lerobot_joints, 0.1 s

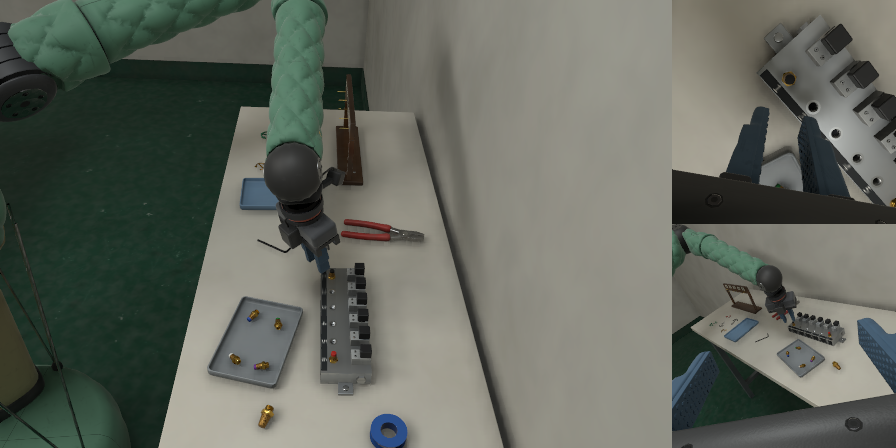R joints 47 24 -10 119 -74 82 -14, 648 -92 1227, -5 98 -19, 100 3 -9, 110. L joints -33 108 19 128 81 -78 -50, 568 504 889, 4 24 -97, 99 -15 0, 25. Torso joints 595. Camera 1085 -32 1563, -52 58 -62, 72 69 5
{"right_j1.pos": 47.2, "right_j2.pos": 23.5, "right_j3.pos": -9.8, "right_j4.pos": 118.7, "right_j5.pos": -73.9, "right_j6.pos": 82.0, "right_j7.pos": -14.3, "right_grip.pos": 100, "left_j1.pos": -32.9, "left_j2.pos": 107.7, "left_j3.pos": 18.9, "left_j4.pos": 127.6, "left_j5.pos": 80.7, "left_j6.pos": -77.6, "left_j7.pos": -50.4, "left_grip.pos": 23, "t1.pos": 595.3}

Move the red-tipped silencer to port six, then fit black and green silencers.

{"right_j1.pos": 47.2, "right_j2.pos": 23.5, "right_j3.pos": -9.8, "right_j4.pos": 118.7, "right_j5.pos": -73.9, "right_j6.pos": 81.9, "right_j7.pos": -14.3, "right_grip.pos": 100, "left_j1.pos": -35.8, "left_j2.pos": 112.3, "left_j3.pos": 20.2, "left_j4.pos": 126.5, "left_j5.pos": 84.2, "left_j6.pos": -79.3, "left_j7.pos": -33.4, "left_grip.pos": 23, "t1.pos": 595.2}
